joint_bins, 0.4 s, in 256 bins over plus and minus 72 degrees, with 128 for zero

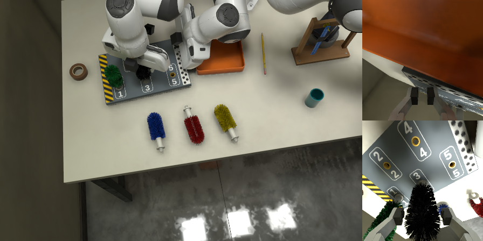R joints -66 27 65 137 -41 38 9, 551 -346 132, 0 0 -100, -36 93 0, 59. L joints 70 58 1 86 39 -3 -2, 380 -356 47, 23 -57 -79, 58 73 -36, 14. Camera 826 150 1013, -23 -29 -93, -68 73 -6

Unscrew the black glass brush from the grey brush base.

142 117 114 130 145 121 202 188 128 128 128 128 128 128 128 45
